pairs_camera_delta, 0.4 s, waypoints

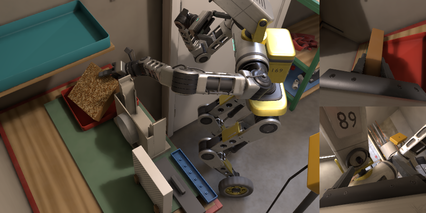R 239 -315 1326, 66 31 -69, -59 78 -21, 110. L -241 -132 1451, -90 18 40, 44 26 86, 38. Base. Camera 1197, 0 -62 -78

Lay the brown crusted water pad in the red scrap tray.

R: position x=-1 y=+0 z=-1 rotation rx=+0.0 ry=+0.1 rz=-0.1 | L: position x=-10 y=+17 z=+12 rotation rx=+1.3 ry=+0.1 rz=+0.1 grip=-7 | base forward=+0 left=+0 turn_left=+0.0
